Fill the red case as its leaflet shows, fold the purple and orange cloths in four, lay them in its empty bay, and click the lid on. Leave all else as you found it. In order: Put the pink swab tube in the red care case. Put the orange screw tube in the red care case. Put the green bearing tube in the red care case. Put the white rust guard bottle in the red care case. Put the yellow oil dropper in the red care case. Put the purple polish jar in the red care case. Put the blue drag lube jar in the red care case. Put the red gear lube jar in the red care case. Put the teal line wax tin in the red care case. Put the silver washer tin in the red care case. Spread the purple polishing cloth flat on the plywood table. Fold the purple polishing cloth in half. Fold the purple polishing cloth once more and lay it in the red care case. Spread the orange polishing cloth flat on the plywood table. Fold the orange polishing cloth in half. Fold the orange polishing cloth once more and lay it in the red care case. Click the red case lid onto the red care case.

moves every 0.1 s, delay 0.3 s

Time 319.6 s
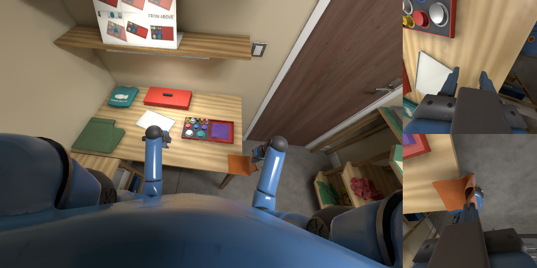C559 R568693313492600501599509486003e549653238 L439694343503597526486526404050e441653250

R483503503498500487500
R483504502498500487500
R483505502498500487500
R484506502498499487500
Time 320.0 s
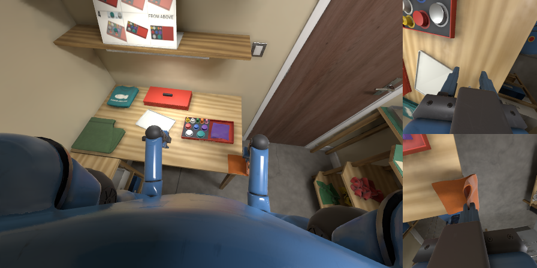C559 R560694314512599499598488486003e548653237 L439694343503597526486526404050e441653250

R484507502498500487500
R484508502498500487500
R485509502498500487500
R486510502498500487500
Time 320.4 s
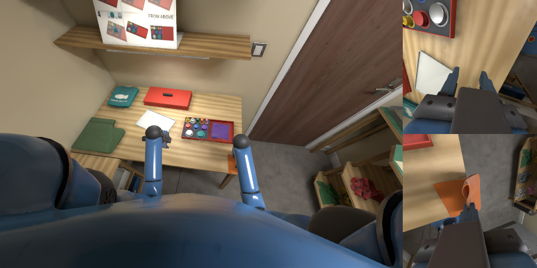C560 R553696315532595496594468487003e547653240 L439694343503597526486526404050e441653250

R486511502498500487500
R487512501498500487500
R490513501499500488500
R493512501499500491500
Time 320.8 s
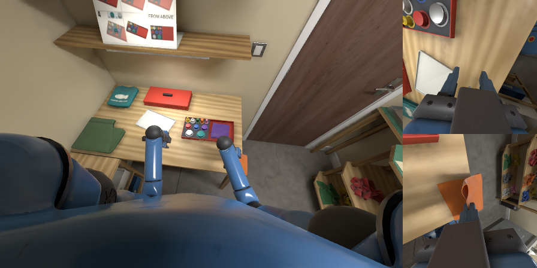C559 R546700316550586493585449488003e543652246 L439694343503597526486526404050e441653250

R495510501499500494500
R497507500499500496500
R499503500
R500501500500500499500
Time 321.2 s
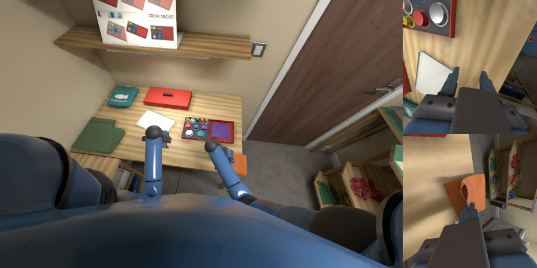C560 R542706317564576491576436489003e540651251 L439694343503597526486526404050e441653250

R500500500
hold
hold
R500501500500500499500
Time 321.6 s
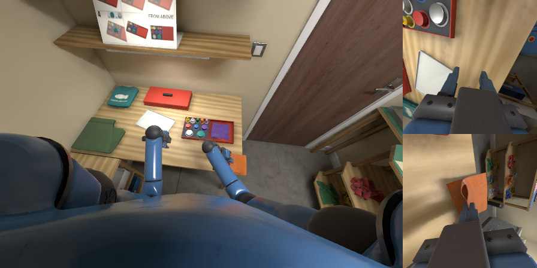C559 R542707317566574490574433489003e539651252 L439694343503597526486526404050e441653250

R500504499500500498500
R501506499499500497500
R501507499499500496500
R501508500500500495500
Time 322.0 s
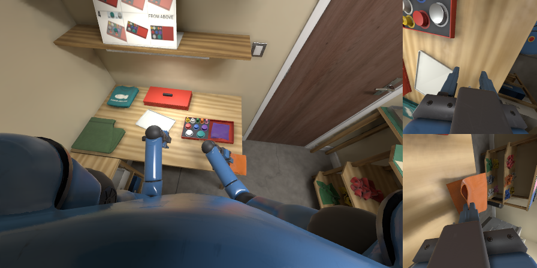C559 R542708317567573490573432489003e539650252 L439694343503597526486526404050e441653250

R501507500500500495500
R501505499499500497500
R501504499499500498500
hold
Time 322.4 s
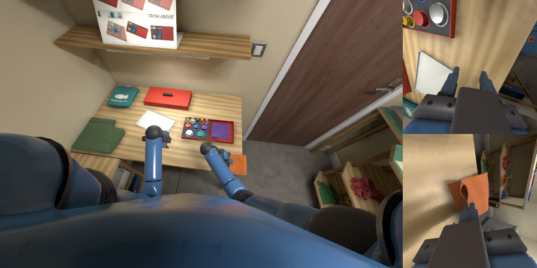C559 R542711316572568490568427490003e537650255 L439694343503597526486526404050e441653250

hold
hold
R500500500500500500511
R500498500
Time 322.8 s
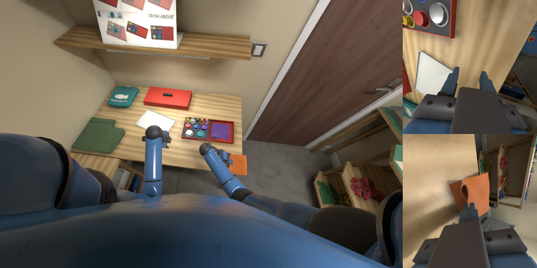C559 R543713316573567489566426491003e536649256 L439694343503597526486526404050e441653250

R500497500
hold
hold
hold
hold
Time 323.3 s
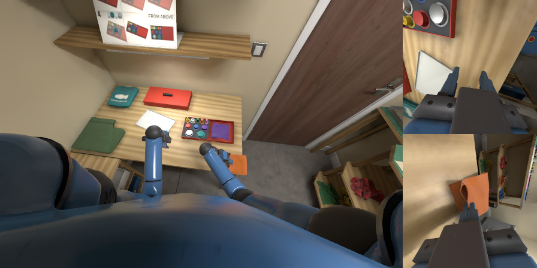C559 R543712316573567489567426491014e536649255 L439694343503597526486526404050e441653250

hold
R499499500
R494498501
R488496502500500500503
R483492502501500502500
R482489502501500506508
R490485501501500511500
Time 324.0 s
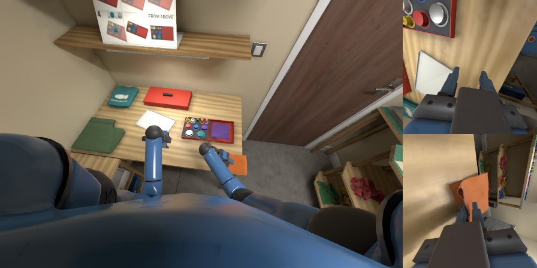C559 R541711317573567489566426490014e535649257 L439694343503597526486526404050e441653250

R500482500502500514506
R505482499502500515500
R506482498502500516506
R507484499502500516500
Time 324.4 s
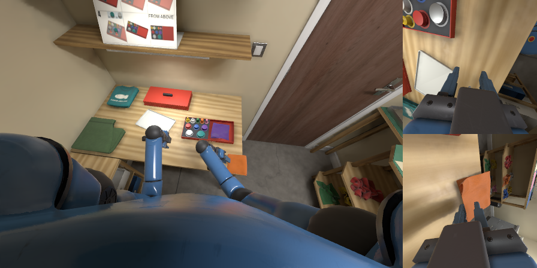C560 R535706317565575491575434489027e538650253 L440694343504597526486526404050e441653250

R509486499502500516504
R511488499502500516500
R514491498502500515503
R517494498502500515500
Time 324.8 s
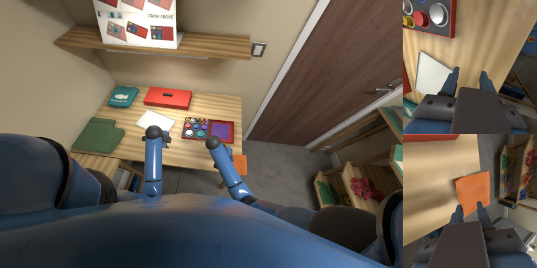C559 R538698317544589494588455487038e543652246 L439694344504597526486526404050e441653250

R519497498502500516504
R520499497502500516500
R521500497502500516500
R522500498503500515500
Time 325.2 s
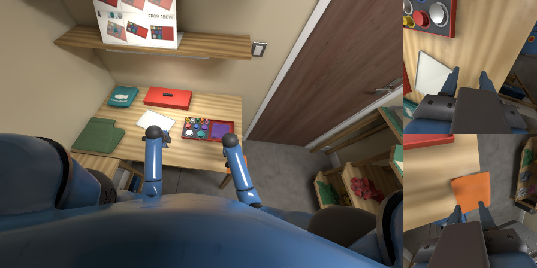C559 R545695316522598497597478487045e547653240 L439694343504597526486526404050e441653250

R522500497502501515506
R522499497502500516500
R522499497502500516500
R522500497502500515500
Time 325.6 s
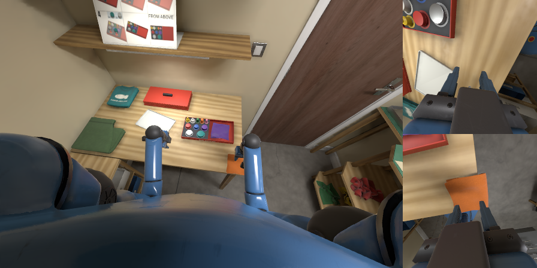C559 R554695315497600500599503486050e548653237 L439694343504597526486526404050e441653250

R520500498502500515504
R518502498502500516500
R516504498502500516500
R513506498502500515500
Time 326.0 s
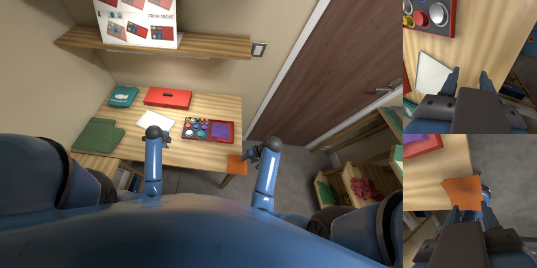C559 R563695314473596504595527487055e550653239 L439694343504597526486526404050e441653250

R511507499502500515500
R509509499502500516500
R508511499502500516500
R506512499502500516500
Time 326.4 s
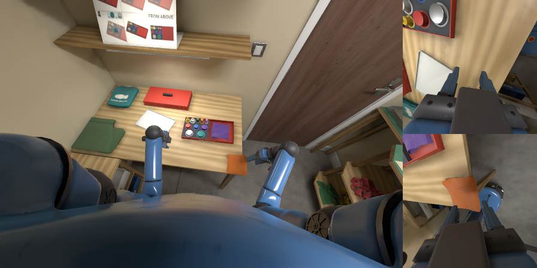C559 R570697313451587507586550488055e555652244 L439694343504597526486526404050e441653250

R505512499502501515500
R506512499502501515500
R506512499502500515500
R505510499502500513500
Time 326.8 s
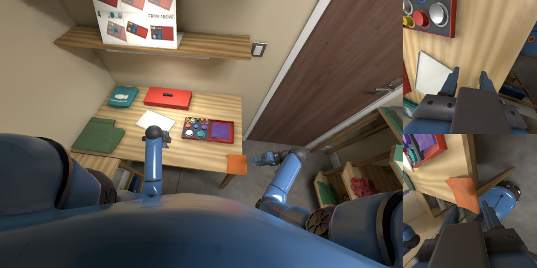C559 R573701313431571509571570490055e561651249 L439694343504597526486526404050e441653250

R504508499502500511500
R503505499501500508500
R502503500501500505500
hold
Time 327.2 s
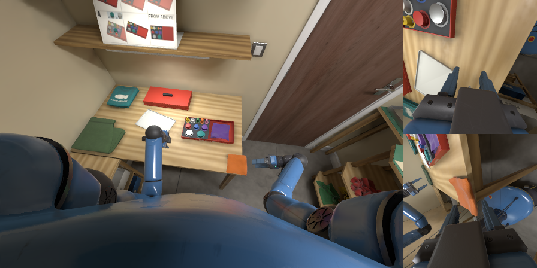C560 R575706312417554512554584492055e570648254 L439694343503597526486526404050e441653250

hold
R500500499
hold
hold
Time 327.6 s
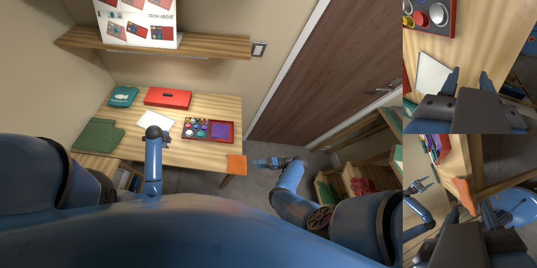C560 R576708312413548513548587494055e572647256 L439694343503597526486526404050e441653250

hold
R500500500
R500501501
hold
hold
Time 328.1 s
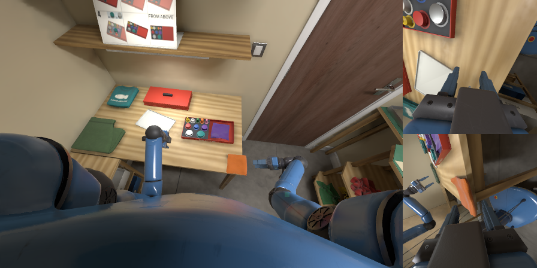C559 R576708312414549513548587494055e572647256 L439694343503597526486526404050e441653250

hold
R497501500
R493503500500500501500
R488505501
R484507502
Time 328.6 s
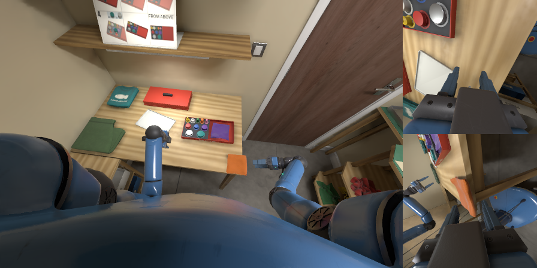C559 R576708312414549513548587494055e572647256 L439694343503597526486526404050e441653250

R481509502
R479510502500500501500
R481509502
R483507502
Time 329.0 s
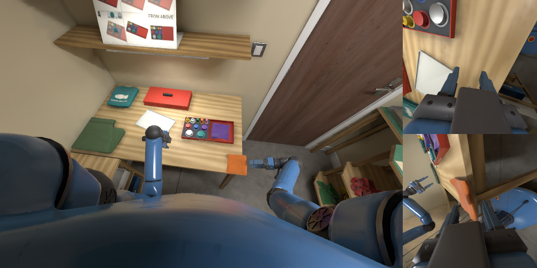C560 R569711313413548512547588494055e569648255 L439694343503597526486526404050e441653250

R488505501
R492503501
hold
R499500500
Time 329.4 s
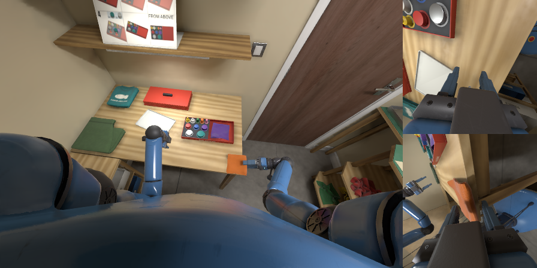C560 R562715314413547512547588494055e566649254 L439694343503597526486526404050e441653250

hold
hold
R500500500500500500460
R500500500500500500460
R500500500500500500460
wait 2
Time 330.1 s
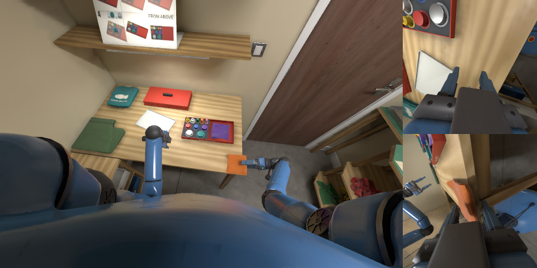C559 R561715314413547512547588494055e566649254 L439694343503597526486526404050e441653250

hold
R500500500500500500460
R500500500500500500466
hold
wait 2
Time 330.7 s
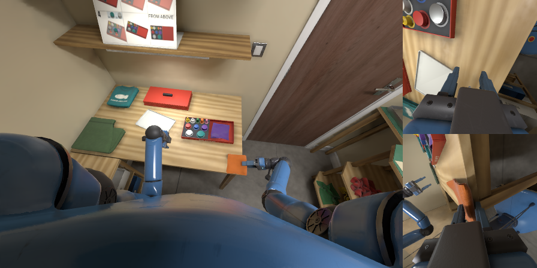C559 R561715314413547513547588493015e566649255 L439694343503597526486526404050e441653250

hold
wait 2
R501497500500500499500 L499497501
R501494500499500496500 L498495502
R501491500499500493500 L497492503
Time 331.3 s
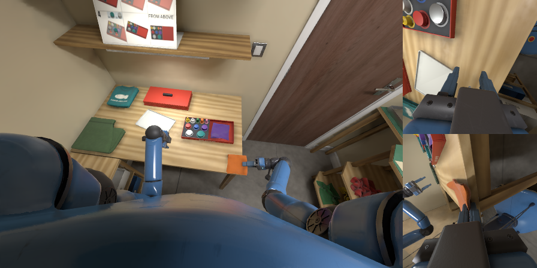C559 R561715314413547512547588494006e566649255 L439694343503597526486526404050e441653250

R501489500499500491500 L496489504
R502486500499500490500 L495486506
R502484501498500488500 L494485507
R503483502498500487500 L494484508
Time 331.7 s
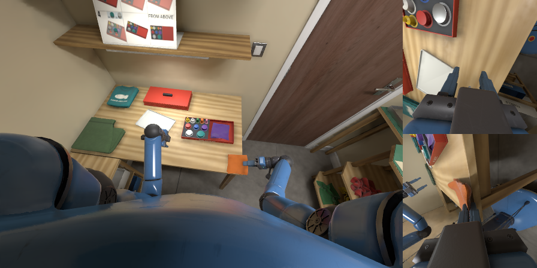C560 R562712314418556512555583492006e561650250 L438691345503597526486526404050e441653252

R503483502498500487500 L494484508
R504483503498500487500 L493485508
R504483503498500487500 L493485508
R506483504499500487500 L494485509
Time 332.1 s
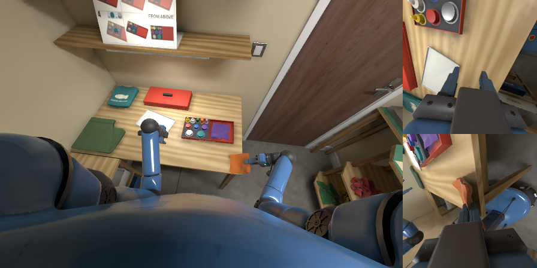C559 R563705315430571510570571490006e556652246 L436684348503597526486526404050e440652258

R506484505498500487500 L494486509
R506484506498500488500 L493486509
R507483508498500487500 L492485510
R508483512498500487500 L491484511
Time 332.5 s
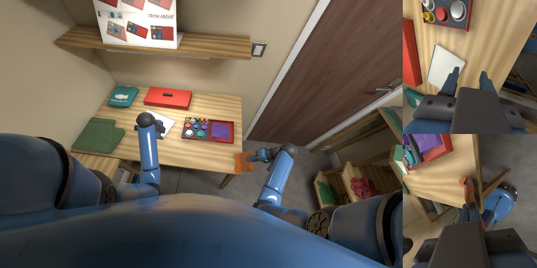C559 R565697317446584508583555488006e554652245 L433677352504597526486526404050e440652264

R508483517498500488500 L490483512
R509485523499499490500 L490484514
R509489528499499493500 L489485514
R508494531499500496500 L490486514
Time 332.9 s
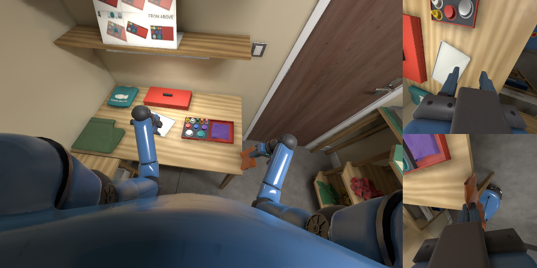C559 R569690322463593505592538486006e555651249 L429670357504597526486526404050e438650271

R507497532 L491488513
R507498532 L491489512
R507497531 L491489511
R506497527 L492490510
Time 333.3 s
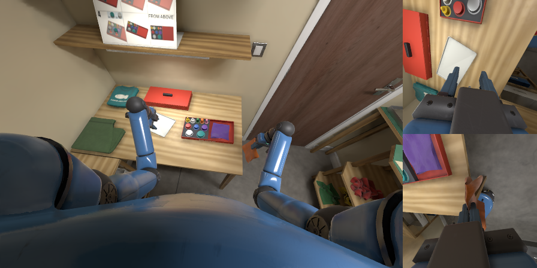C560 R572687335469595504594531487006e559648261 L425665363504597526486526404050e435647280

R504498523 L493491509
R503499516 L495494506
R503499511 L497496504
L498498501
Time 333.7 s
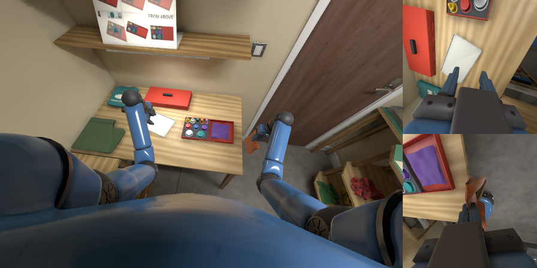C560 R575686347469595504594531487006e563643272 L421660367504597526486526404050e433645286

R500499501
hold
hold
hold
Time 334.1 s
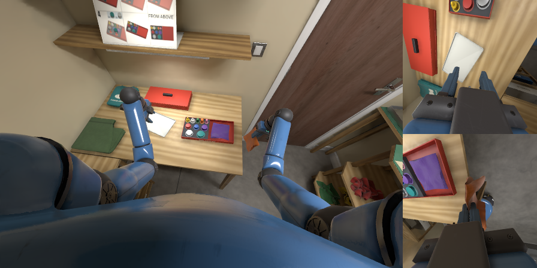C560 R575686350469595504594531487006e564642274 L420659369504597526486526404050e433644287

hold
hold
B503500500
B509500500
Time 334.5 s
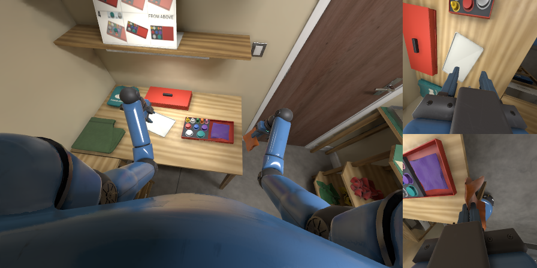C560 R575686350469595504594531487006e564642274 L420659369503597526486526404050e433644287

B516500500
B523500500
L501502504 B527500500
B529500500
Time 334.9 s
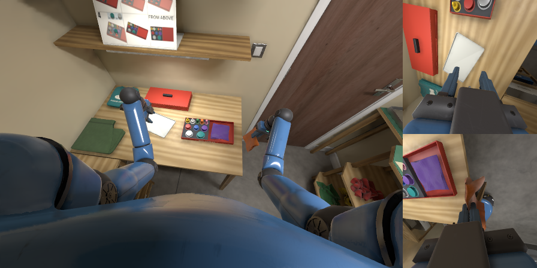C559 R575685351469595505594531487006e564642276 L420659369504596526486526405050e433645288

B527500500
B524500500
B518500500
B510500501
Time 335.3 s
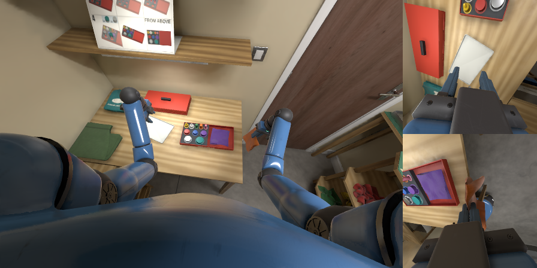C560 R575686350469595504594531487006e564642273 L420660368503597525486526404050e433644286

hold
hold
hold
hold
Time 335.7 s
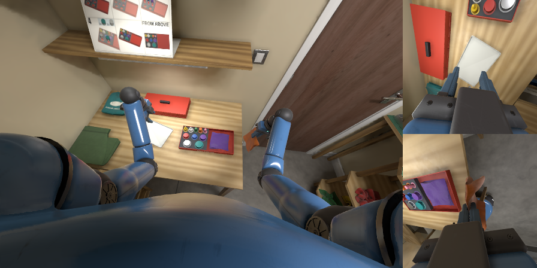C560 R575686350469595504594531487006e564642273 L420660368503597525486526404050e433644286

hold
hold
hold
R500501499 L500501499
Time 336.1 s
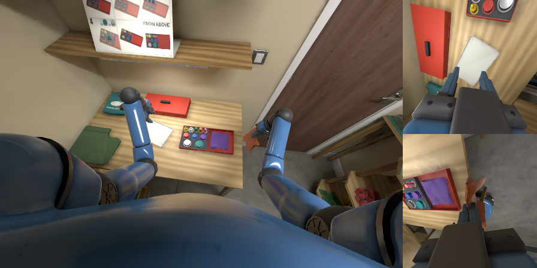C559 R575686350469595504594531487006e564642275 L420659369503597526486526404050e433644287

R500506499e500507500 L500506499e500507500
R500514499e500516500 L500514499e500516501
R500522500e500521500 L500522500e500522500
R500526501e500522499 L500526501e500522498
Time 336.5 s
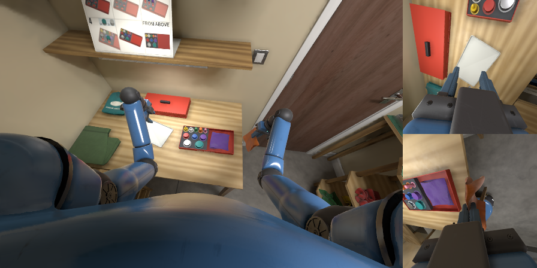C560 R575686350469595504594531487006e564642274 L420660369503597526486526404050e433644287

R500524501e500521499 L500524501e500521498
R500521500e500520500 L500521500e500521499
R500518499e500520500 L500518499e500520500
R500512499e500520500 L500513498e499519503
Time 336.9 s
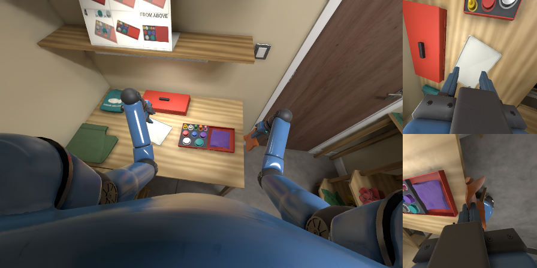C560 R575687350469595504594531487006e564642274 L420661369503597526486526404050e433645286

hold
R500500500
hold
hold
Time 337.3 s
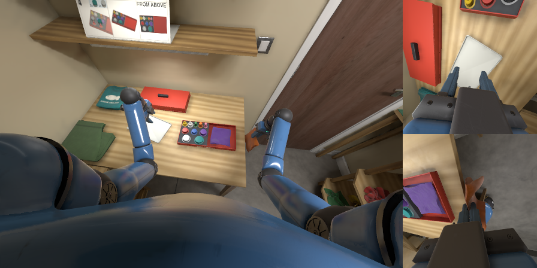C559 R575685350469595504594531487006e564642274 L420659368503597526486526404050e433644287

hold
hold
hold
hold
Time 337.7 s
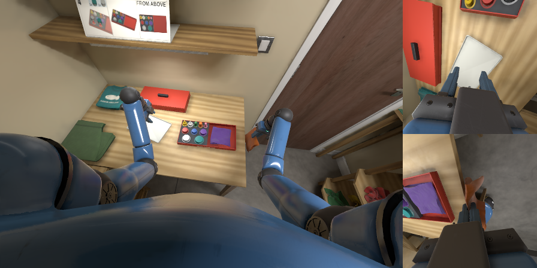C559 R575686350469595504594531487006e564642274 L420659369503597526486526404050e433644287

hold
hold
hold
hold
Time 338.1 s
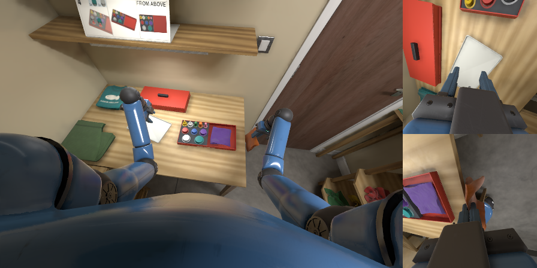C560 R575686350469595504594531487006e564642274 L420659368503597526486526404050e433644287

hold
hold
R498501500500500499500
R495503501500500498500
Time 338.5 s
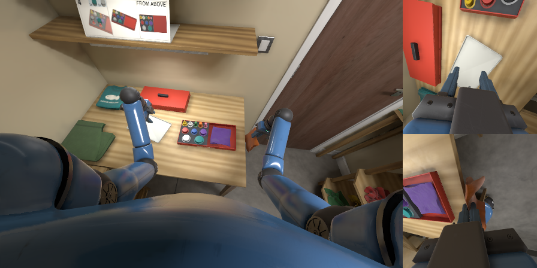C560 R575686350469595504594531487006e564642274 L420659368503597526486526404050e433644287

R491504501500500497500
R489505501499500496500
R487507501499500494500
R484508502499500493500
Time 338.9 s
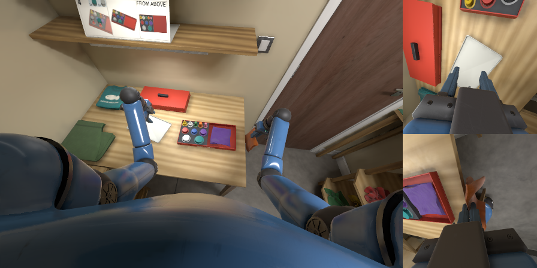C559 R573687350472596504595529487006e562642274 L420659369503597526486526404050e433644287

R483507502499500492500
R484505502499500491500
R484503502499500490500
R485501502499500490500
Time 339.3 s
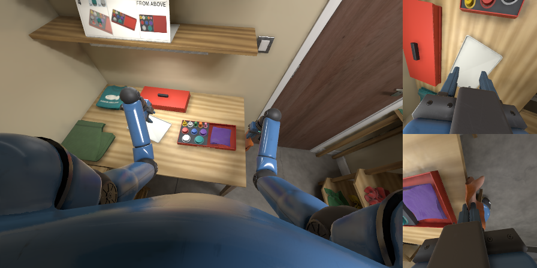C560 R567690351482598502597519486006e558643273 L420659369503597526486526404050e433644287

R486500502499500490500
R487499501499500489500
R487498501498500489500
R487498502498500489500
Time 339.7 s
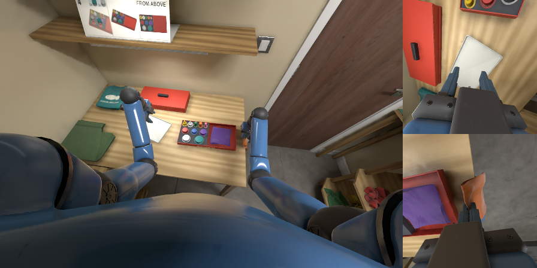C560 R560691352497600501599503486006e553644273 L420659369503597526486526404050e433644287

R486497502499500489500
R485497502499500489500
R485496502498500489500
R485496502498500490500
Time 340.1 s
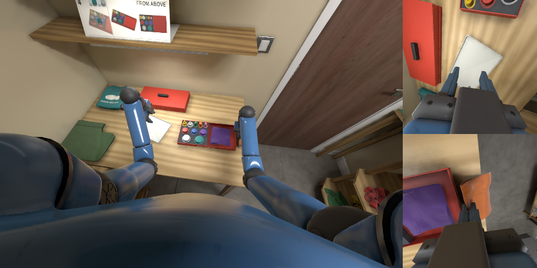C560 R554690353514599498598486486006e547643275 L420659368503597526486526404050e433644287

R483496502499500491500
R482496502499500492500
R482497502499500493500
R482497502499500494500
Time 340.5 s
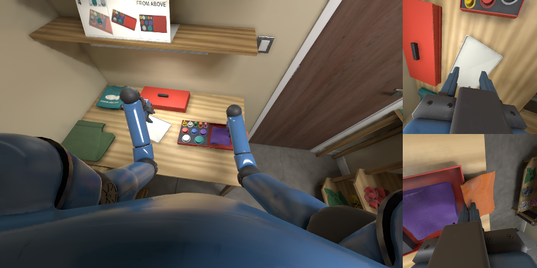C560 R547689354529596496595471486006e542642278 L420659368503597526486526404050e433644287

R482497503499500495500
R482498503499500495500
R482498502500500495500
R482498502500500496500
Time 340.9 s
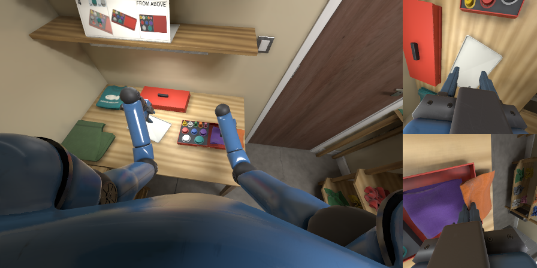C559 R540687355538592494591462487006e536639281 L420659369503597526486526404050e433644287

R481499502499500497500
R481500502499500497500
R482502502500500498500
R483504503500500498500
